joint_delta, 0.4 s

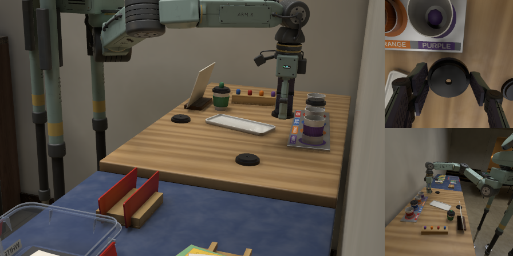R joints 56 109 -91 87 109 -90 26, 770 -108 96, -1 0 -100, 9 -100 0, 58. Torso joints 598. Base. Camera 917 -1405 445, -28 91 -30, 95 30 3

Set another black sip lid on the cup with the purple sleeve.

R357494474303490466447497 T501 B500500500
